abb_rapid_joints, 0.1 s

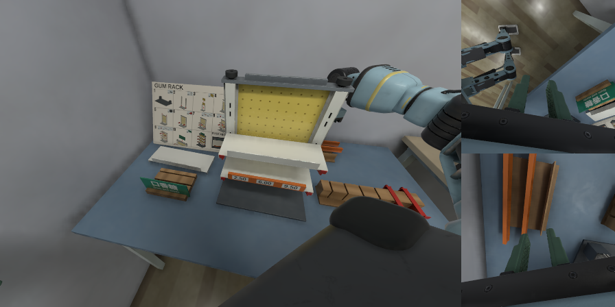R joints 130 71 -102 64 95 -89 99, 505 -625 139, -2 2 -100, -96 28 3, 28. L joints 109 64 -55 128 -70 102 -35, 378 251 242, -8 -21 -97, 97 -22 -3, 28. Torso joints 336. Base. Head -29 43. Camera 210 -40 521, 64 -35 -69, -48 -88 0
T_ROB_R: MoveAbsJ [129.7,71.4,-101.6,64.1,95.0,-88.7,98.8], vmax, fine, tool0;
T_ROB_R: g_MoveTo 27.6;
T_ROB_L: MoveAbsJ [109.1,63.6,-55.4,127.9,-70.2,102.2,-35.2], vmax, fine, tool0;
T_ROB_L: g_MoveTo 27.6;
Set_torso [335.9];
Set_base [0.0,0.0,0.0];
Set_head [-28.5,43.5];

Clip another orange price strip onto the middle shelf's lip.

T_ROB_R: MoveAbsJ [126.5,69.9,-101.5,57.6,96.2,-86.2,103.2], vmax, fine, tool0;
Set_base [-0.1,0.1,0.0];
